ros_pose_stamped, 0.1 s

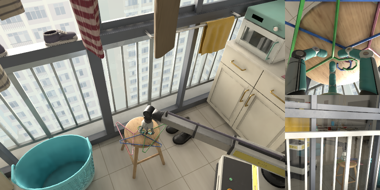R 916 -96 459, 6 6 -100, 96 -26 4, 31, tips 0 -24 133, 20 12 133, -20 12 133. Camera 640 721 1768, 24 -65 -72, -94 -35 0
pose: {position: {x: 0.9157, y: -0.0960, z: 0.4587}, orientation: {x: -0.792, y: -0.608, z: -0.043, w: 0.007}}
gripper: {position: 0.0308}
thumb: {thumb_x: 0.0000, thumb_y: -0.0236, thumb_z: 0.1326}
index: {index_x: 0.0202, index_y: 0.0116, index_z: 0.1325}
middle: {middle_x: -0.0202, middle_y: 0.0116, middle_z: 0.1325}

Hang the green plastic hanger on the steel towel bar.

pose: {position: {x: 0.9158, y: -0.0960, z: 0.4593}, orientation: {x: -0.792, y: -0.608, z: -0.043, w: 0.007}}
gripper: {position: 0.0279}
thumb: {thumb_x: 0.0000, thumb_y: -0.0206, thumb_z: 0.1326}
index: {index_x: 0.0177, index_y: 0.0106, index_z: 0.1325}
middle: {middle_x: -0.0178, middle_y: 0.0106, middle_z: 0.1325}
